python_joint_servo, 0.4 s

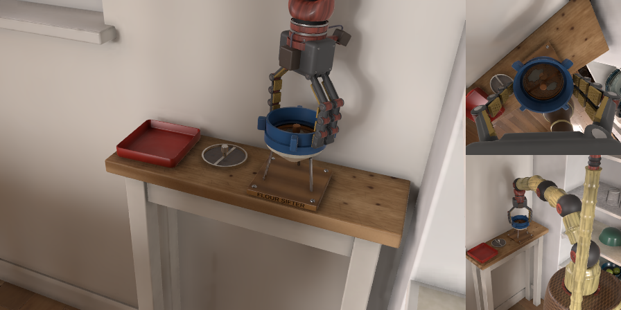R joints 33 48 37 29 0 67 -169, 696 -430 126, -1 1 -100, -70 -72 0, 125. Torso joints 276. Camera -123 -457 538, 85 15 -50, 19 -98 3
arm.servo_j([0.575, 0.834, 0.649, 0.498, 0.003, 1.164, -2.944])
arm.gripper.move(0.125)
torso.move(0.276)

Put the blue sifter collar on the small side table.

arm.servo_j([0.576, 0.821, 0.651, 0.504, 0.005, 1.166, -2.942])
arm.gripper.move(0.132)
